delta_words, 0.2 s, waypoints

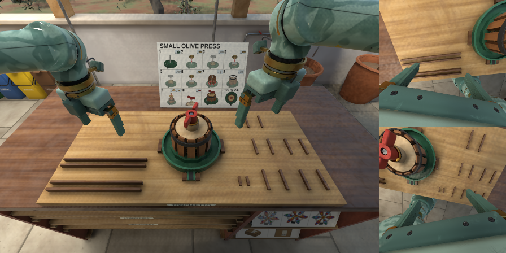R 174 282 293, -1 100 0, 90 1 43, 110. L -245 334 305, 0 100 0, 94 0 -34, 110. Base. Head 0 48. Camera 553, 0 74 67, 100 0 0

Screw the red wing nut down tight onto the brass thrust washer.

done
